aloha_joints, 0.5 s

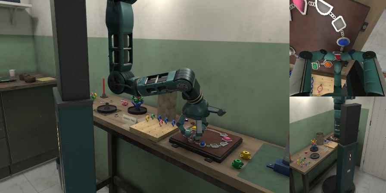R joints 57 -7 113 35 -87 120, 291 -205 889, 0 0 -100, -99 -13 0, 18, tips 0 -18 136, 15 9 136, -15 8 136. Torso joints 791. Base. Camera -209 -783 1254, 43 86 -27, 90 -44 3
[0.988, -0.119, 1.967, 0.619, -1.510, 2.091, 0.12, 0.000, -0.018, 0.136, 0.015, 0.009, 0.136, -0.015, 0.008, 0.136, 0.791, 0.000, 0.000, 0.000]

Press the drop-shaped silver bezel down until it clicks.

[0.988, -0.120, 1.945, 0.620, -1.491, 2.078, 0.11, 0.000, -0.016, 0.137, 0.014, 0.008, 0.137, -0.014, 0.008, 0.137, 0.791, 0.000, 0.000, 0.000]
